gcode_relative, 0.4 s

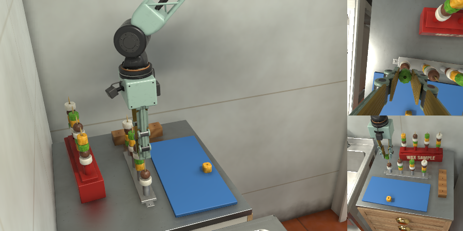R 357 751 1079, 0 -1 -100, 100 0 0, 30. Camera -581 931 1689, 85 -25 -47, -30 -95 -3

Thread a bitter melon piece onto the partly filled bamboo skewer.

G91 G1 X0.4 Y0.6 Z-46.0 A0.0 B0.0 C0.0 S25.7
